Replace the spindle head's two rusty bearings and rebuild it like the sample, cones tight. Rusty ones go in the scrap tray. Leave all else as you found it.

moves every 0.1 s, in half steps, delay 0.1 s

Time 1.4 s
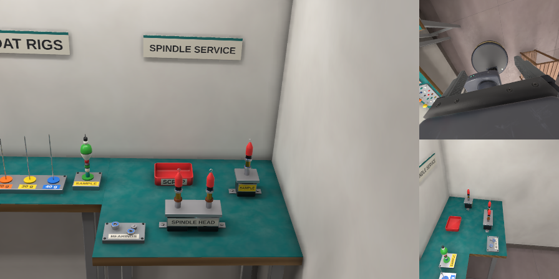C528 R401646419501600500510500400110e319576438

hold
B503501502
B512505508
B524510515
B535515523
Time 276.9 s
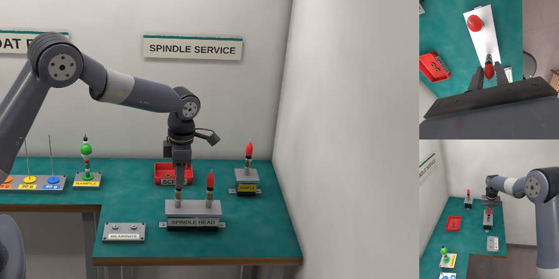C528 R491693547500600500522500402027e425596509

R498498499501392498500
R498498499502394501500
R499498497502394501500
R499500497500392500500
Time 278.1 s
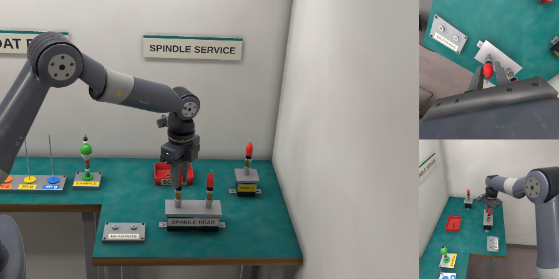C528 R491693547500600500546500589027e425596509

R499498497502394501500
R499498497500402500500
R498498499500436500500
R498498499
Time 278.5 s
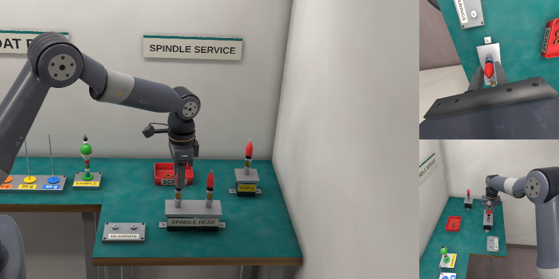C528 R490693546500600499473500596027e425596509

hold
R499498497501500498473
hold
hold
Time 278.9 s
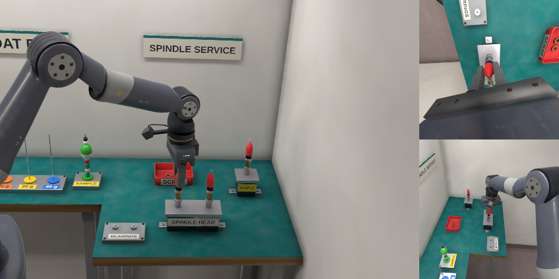C528 R491692547500600500469500595020e425596509

hold
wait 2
R498500499500548500500
R498500499500594500500
R498502499500608500500
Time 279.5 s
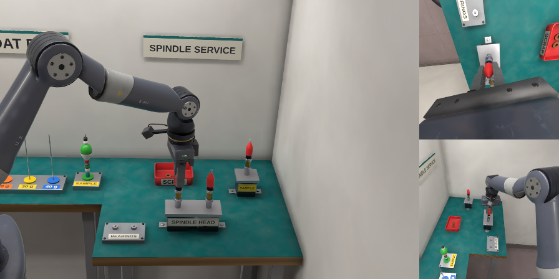C528 R491692547500600500483500599019e425596509

R498502499500608500500
R498502499500610500500
R498502499498610499500
R498502499498610499500
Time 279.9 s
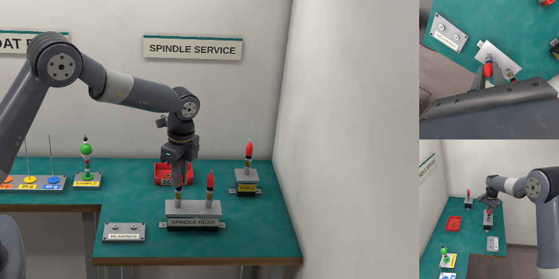C528 R490692546500600500561500579019e425596509

R500502500499610502500
R500502500499610502500
R500502500500610500500
R500502500498610499500
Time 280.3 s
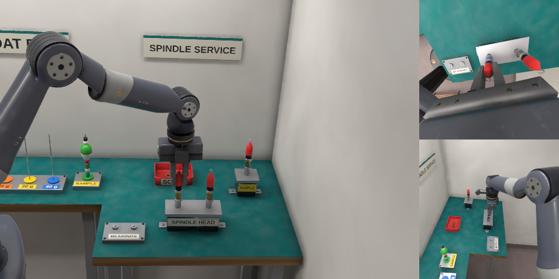C528 R490692546500600500600500508019e425596509

R500502500498610499500
R502502501500610500500
R502502501500612500500
R503502499498608499500
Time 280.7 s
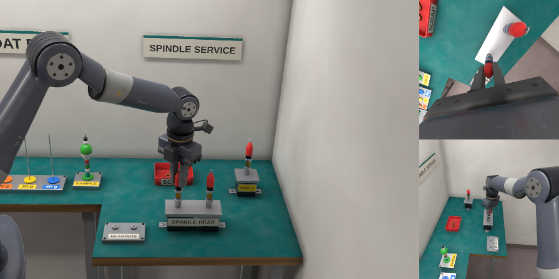C528 R490693546500600500573500431019e425596509

R503502499498610499500
R503502499498610499500
R503502499498610499500
R503502499498610499500
